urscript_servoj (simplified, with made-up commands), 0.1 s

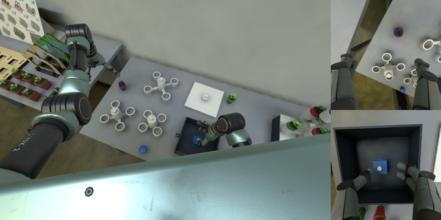R joints -27 12 123 22 -86 35, 299 -221 788, 13 22 -97, 88 -48 1, 47, tips 0 -33 145, 12 32 146, -12 32 146. L joints 51 0 47 0 -98 90, 656 238 912, 0 0 -100, 0 -100 0, 126, tips 0 75 145, 12 -74 147, -12 -74 147. Torso joints 759. Base. Head -9 63. Camera 114 -9 1500, 45 -7 -89, -15 -99 0
right: servoj([-0.4751, 0.2039, 2.1481, 0.3877, -1.5088, 0.6162])
right: rq_move(159)
right: set_thumb([0.000, -0.033, 0.145])
right: set_index([0.012, 0.032, 0.146])
right: set_middle([-0.012, 0.032, 0.146])
left: servoj([0.8917, -0.0009, 0.8258, -0.0016, -1.7174, 1.5713])
left: rq_move(0)
left: set_thumb([0.000, 0.075, 0.145])
left: set_index([0.012, -0.074, 0.147])
left: set_middle([-0.012, -0.074, 0.147])
set_torso([0.759])
set_base([0.000, 0.000, 0.0000])
set_head([-0.1494, 1.1006])

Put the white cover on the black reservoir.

right: servoj([-0.3140, 0.2906, 2.1066, 0.4739, -1.6305, 0.6336])
right: rq_move(104)
right: set_thumb([0.000, -0.046, 0.145])
right: set_index([0.012, 0.046, 0.146])
right: set_middle([-0.012, 0.046, 0.146])
left: servoj([0.8941, -0.0009, 0.8200, -0.0017, -1.7146, 1.5713])
set_base([0.000, 0.000, 0.0002])
